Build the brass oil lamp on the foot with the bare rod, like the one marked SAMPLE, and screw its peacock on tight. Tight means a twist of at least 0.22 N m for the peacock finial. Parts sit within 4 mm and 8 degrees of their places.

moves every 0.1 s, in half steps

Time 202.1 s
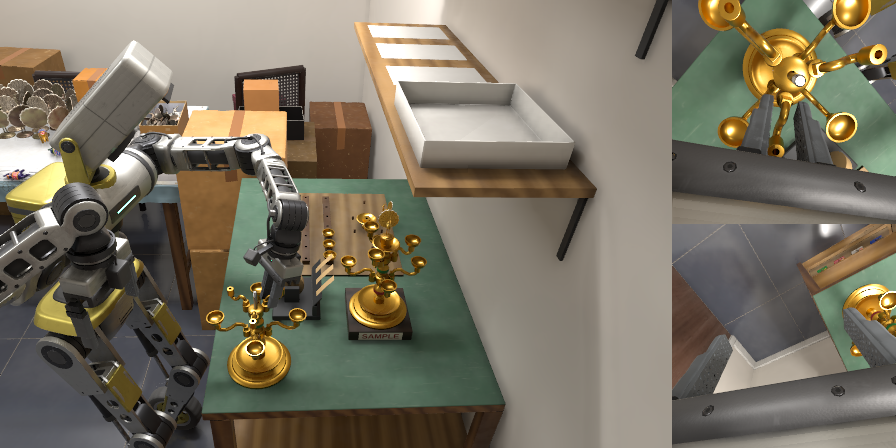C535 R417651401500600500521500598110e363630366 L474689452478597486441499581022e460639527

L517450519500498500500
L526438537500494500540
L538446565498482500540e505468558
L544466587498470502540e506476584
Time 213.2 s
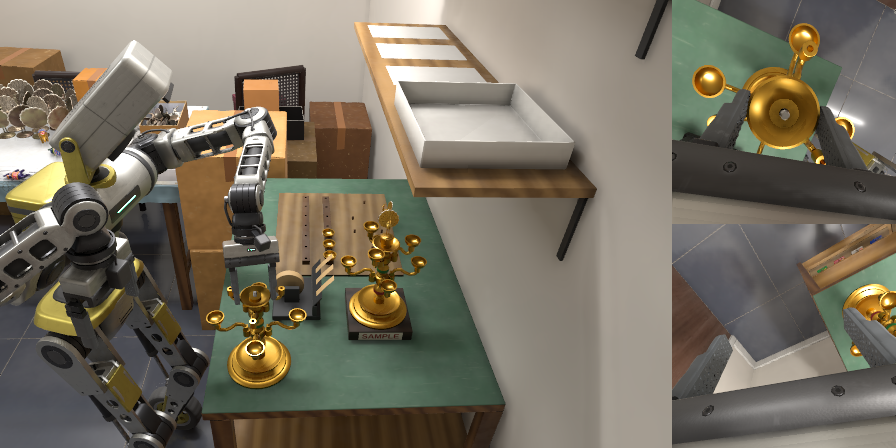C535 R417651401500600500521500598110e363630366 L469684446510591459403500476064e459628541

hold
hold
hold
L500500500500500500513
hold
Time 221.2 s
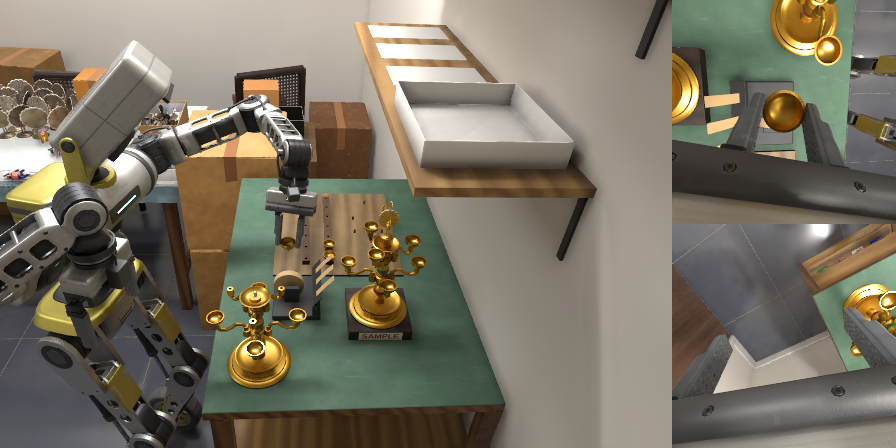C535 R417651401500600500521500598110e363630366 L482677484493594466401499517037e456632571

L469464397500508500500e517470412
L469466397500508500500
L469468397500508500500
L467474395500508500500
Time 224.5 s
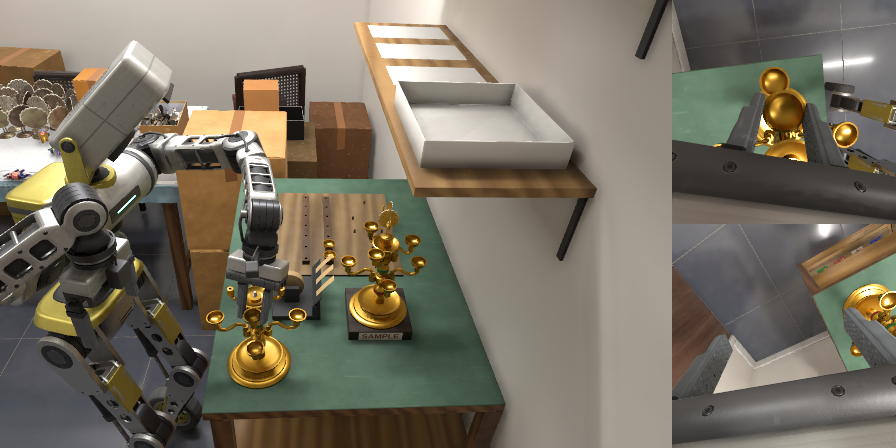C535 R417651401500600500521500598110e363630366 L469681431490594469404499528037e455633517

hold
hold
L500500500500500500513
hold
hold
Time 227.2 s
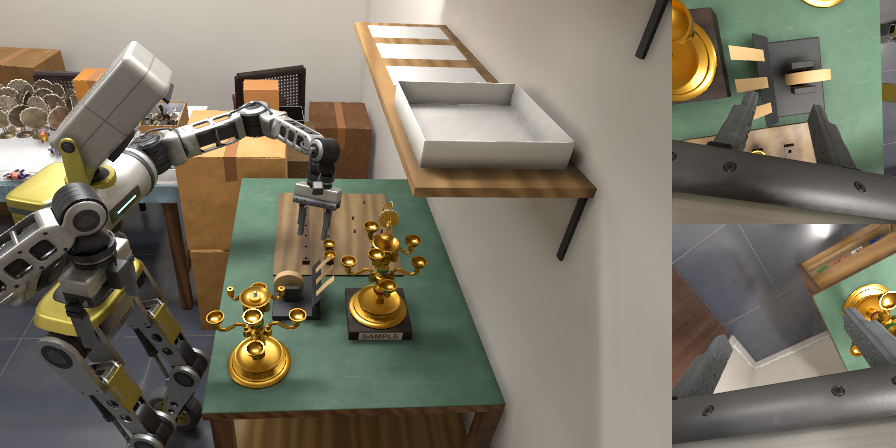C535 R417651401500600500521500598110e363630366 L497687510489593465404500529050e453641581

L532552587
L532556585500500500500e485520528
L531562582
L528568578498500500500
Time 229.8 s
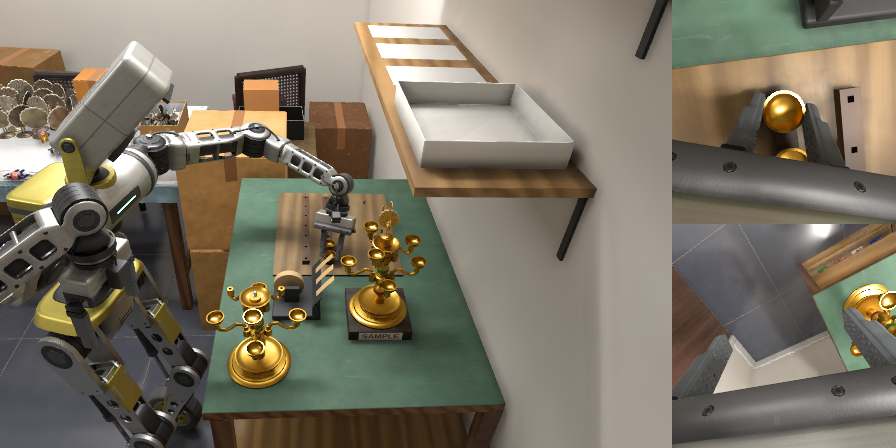C535 R417651401500600500521500598110e363630366 L509728539489593464405500530037e451659587

L500500500500500500490
L500500500500500500490
L500500500500500500490
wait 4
L500488500
L498474500
L489454494
L476440486500504500500
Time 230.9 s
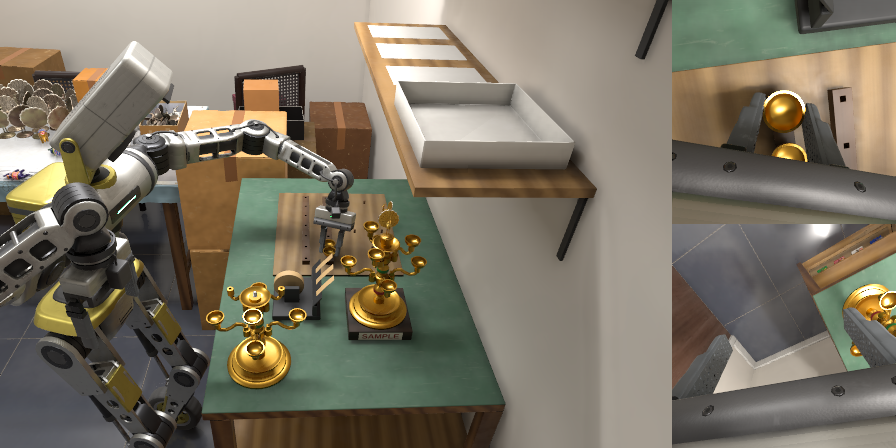C535 R417651401500600500521500598110e363630366 L508723538489593464405500530037e450657588

L454430470500512500500e486464522
L434430457500520500500e485464520
L426434447500528500500e487468514
L427438439500532500500
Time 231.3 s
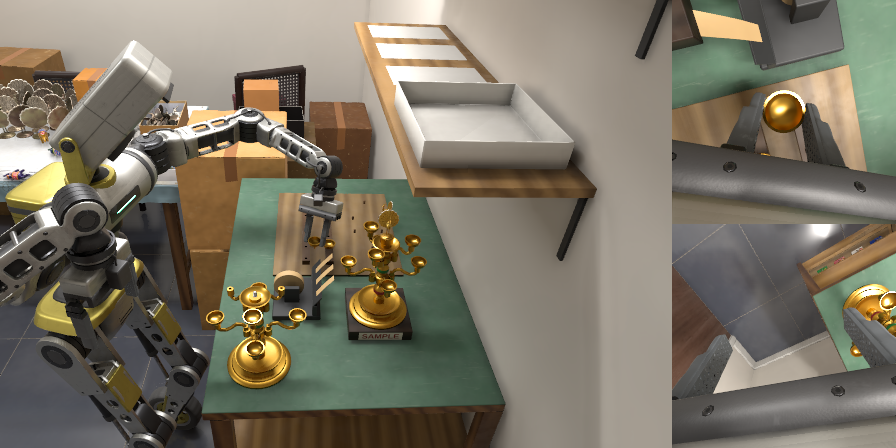C535 R417652401500600500521500598110e363630366 L495709530485593466409501543037e447650592

L430440433500534500500
L433442430500536500500
L436444424500534498500
L440446421500534498500
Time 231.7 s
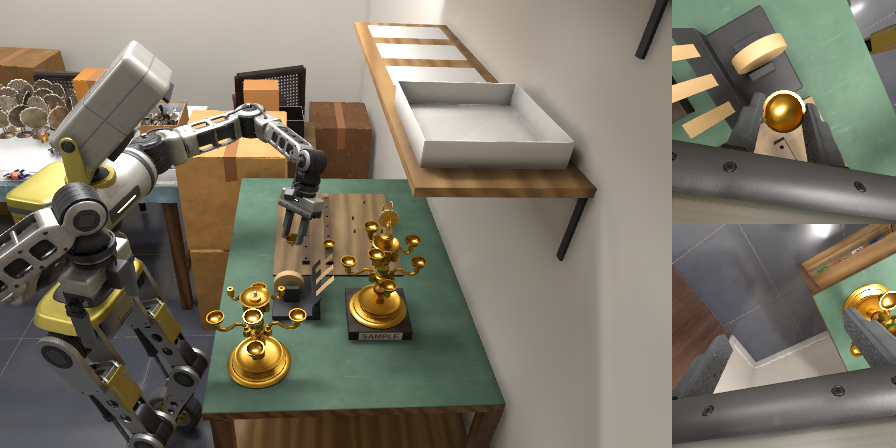C535 R417651401500600500521500598110e363630366 L482697517478593471421501562037e450645588

L443448419500534500500
L447448416500534500500e531468438
L452450411500534498500e531466426
L456452410498534498500e530470416
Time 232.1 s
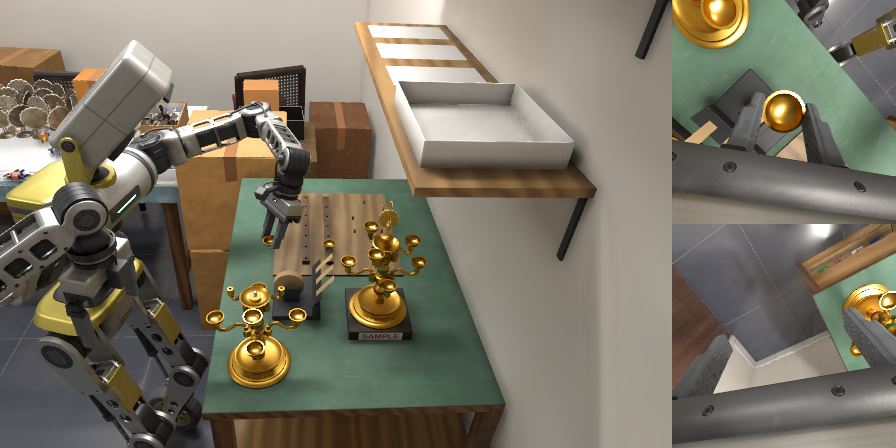C535 R417651401500600500521500598110e363630366 L469685497473594478442502581037e456638575

L461456406498532500500e525472411
L468458403498532500500
L472462400500532498500
L476466399498530498500
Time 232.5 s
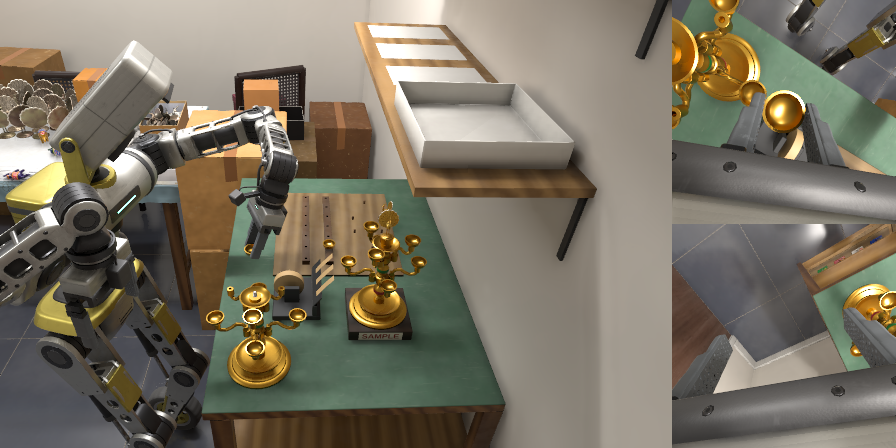C535 R417651401500600500521500598110e363630366 L462676476469594485464502593037e461633553

L482478402498524500500
L489490409498516500500
L496508439
L501520472
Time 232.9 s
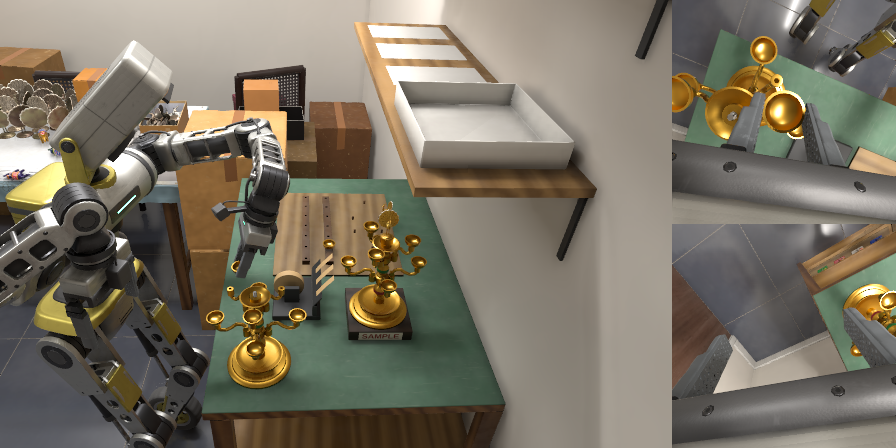C535 R417651401500600500521500598110e363630366 L459673458467594489476503597037e460632533

L503516494498500500500
hold
hold
hold
L498502500
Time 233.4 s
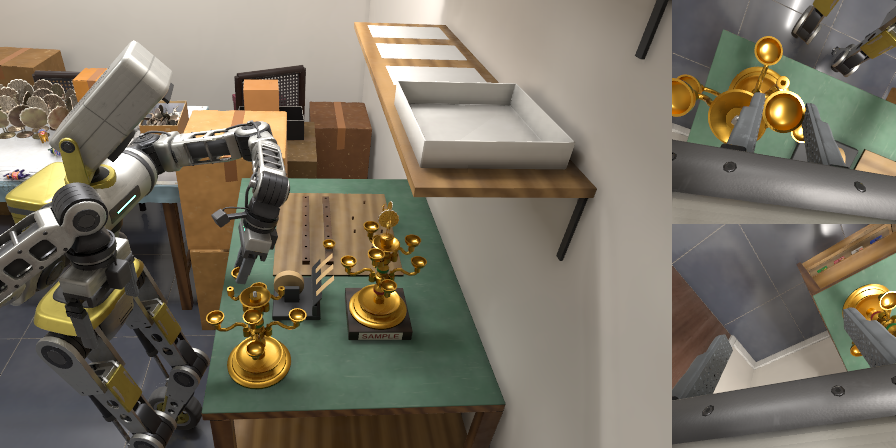C535 R417651401500600500521500598110e363630366 L459675457467594488476504597037e460633533

L494502499
L490502496
L489502494
L489502494
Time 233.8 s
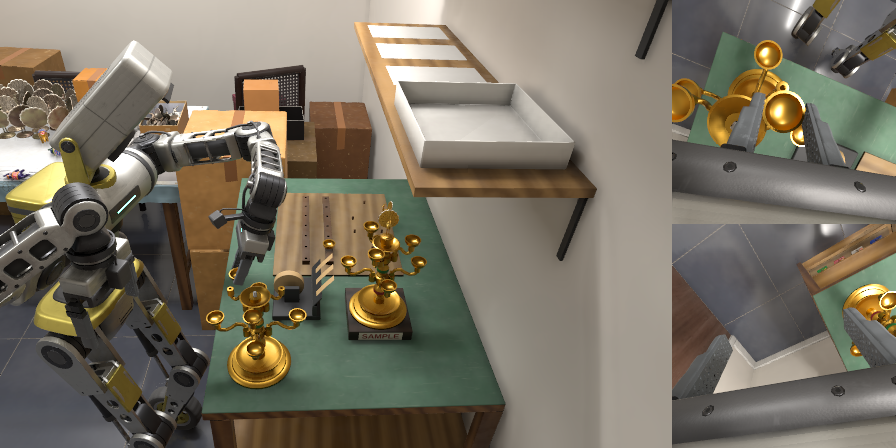C535 R417651401500600500521500598110e363630366 L457676456468594488476504597037e460634533

L488502496502500500500
L488502496
L490502496
L490504496
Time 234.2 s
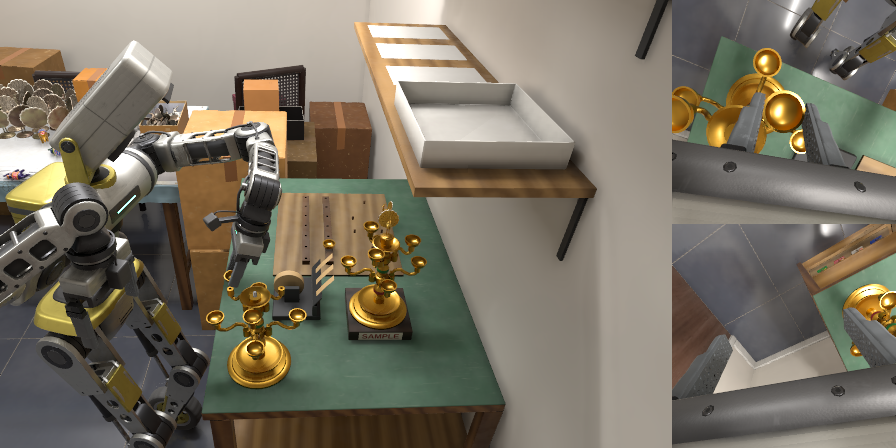C535 R417651401500600500521500598110e363630366 L455676455467594489476503597037e460634532

L490504496
L490504496
L492506497
L494508497
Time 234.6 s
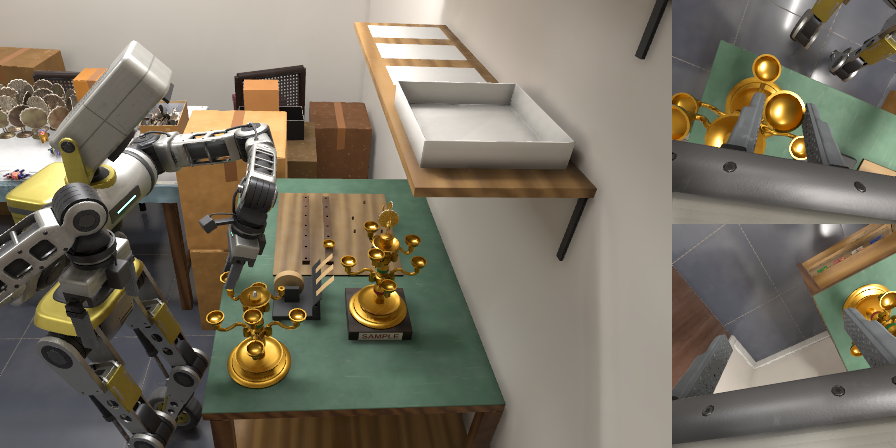C535 R417651401500600500521500598110e363630366 L453678455467594489476503597037e460634531

L498510498e499494496
L500510500e500498500
L502510500500500498500
L500512500
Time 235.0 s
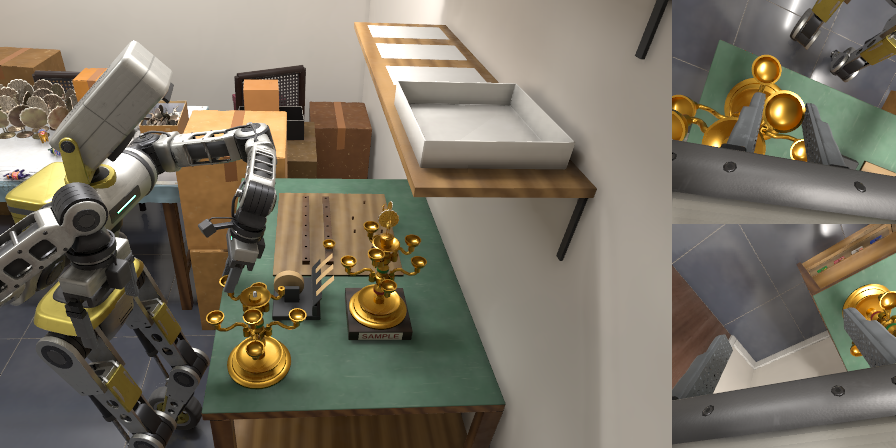C535 R417651401500600500521500598110e363630366 L453680454468594489476503597037e460634531

L500510500
L500506500
hold
hold
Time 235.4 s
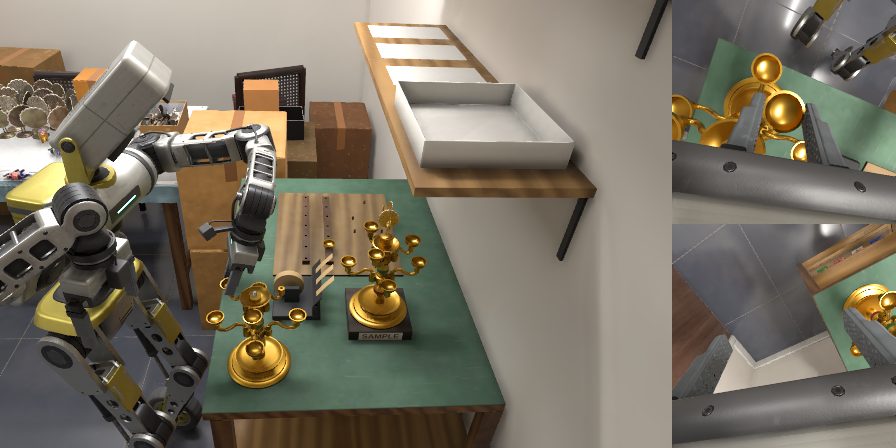C535 R417651401500600500521500598110e363630366 L453681454468594489476503597037e460635531

L500500500
hold
L500500500500500500514
hold
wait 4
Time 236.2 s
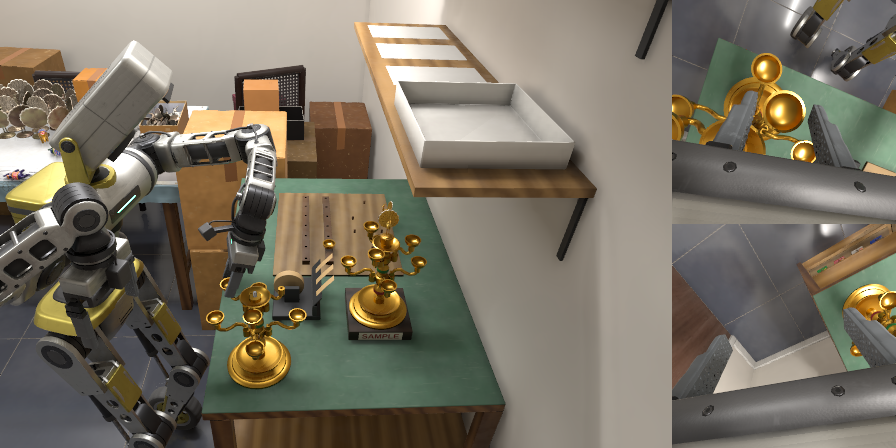C535 R417651401500600500521500598110e363630366 L453681454468594489476503597051e460635531

L504486503
L513474508
L529472533500494500500
L542482562500488500500
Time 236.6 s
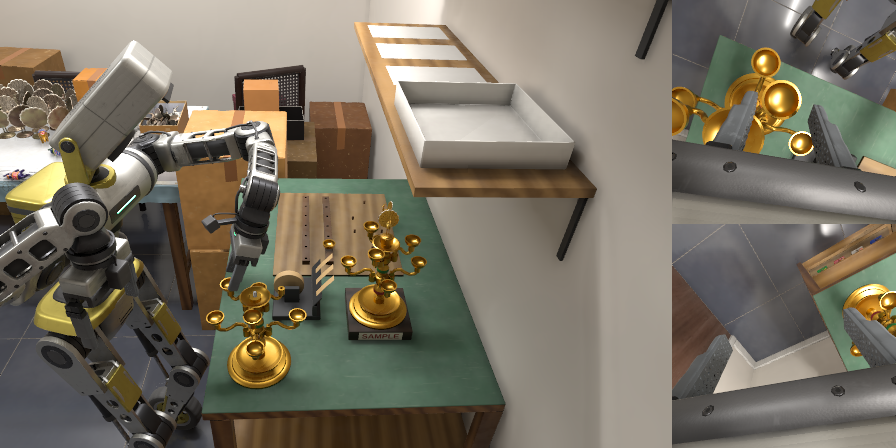C535 R417651401500600500521500598110e363630366 L455678456468594489476503597051e460633534

L548498579500476502500
L545510583502466502500
L542518578502462502500e497504589
L538520573502462500500
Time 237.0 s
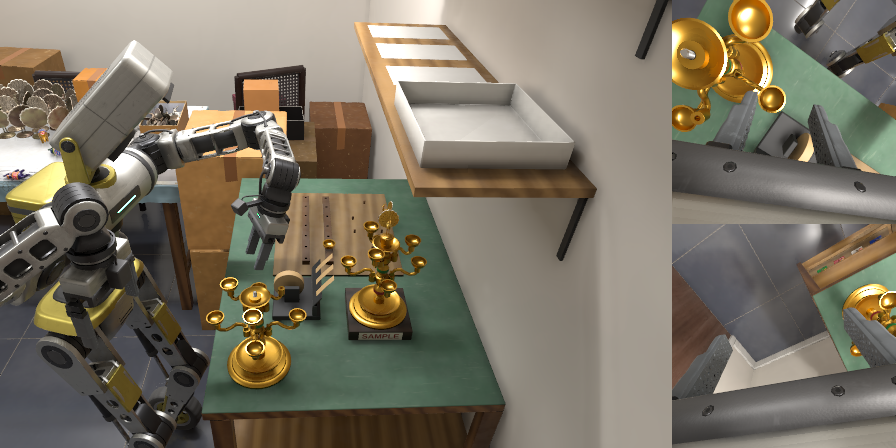C535 R417651401500600500521500598110e363630366 L466678474470594482454502589051e461634553

L537522571500462500500
L537522571500462502500
L537524571500462502500
L537526571500462502500
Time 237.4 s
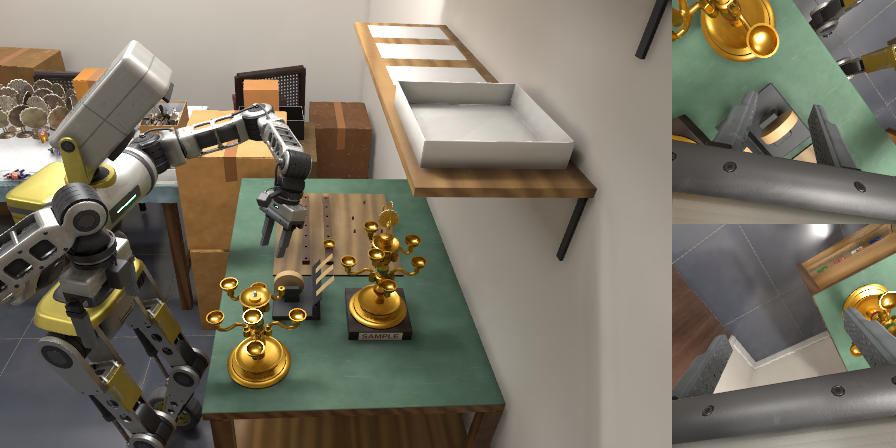C535 R417651401500600500521500598110e363630366 L474683490476594474431502572051e458637570

L535526571502462500500
L535526569502460500500
L535526569500460502500e470506556
L535528569500462502500e469510554
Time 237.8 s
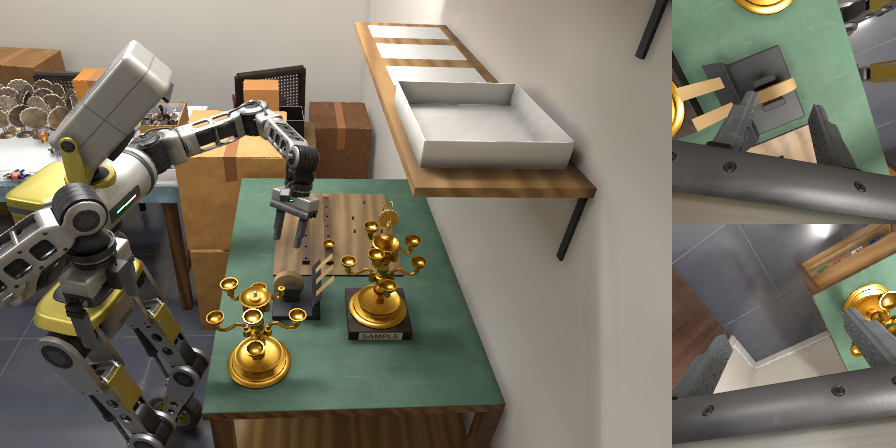C535 R417651401500600500521500598110e363630366 L480688503483594469414501552051e452640583

L535528569500462500500e469514550
L535530569500462500500
L535530569500462500500
L535532569500462500500
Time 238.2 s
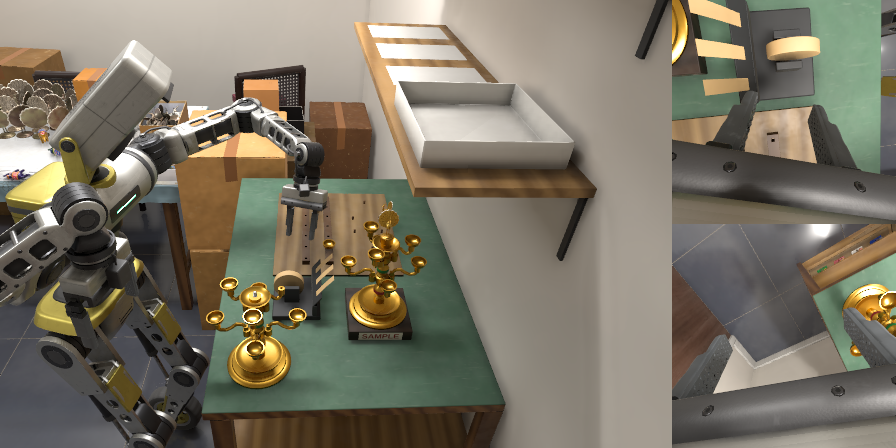C535 R417651401500600500521500598110e363630366 L489695520493593465402501522051e446643593

L533532568500460500500
L533534568500460500500
L533536566500462502500
L535536567498462502500
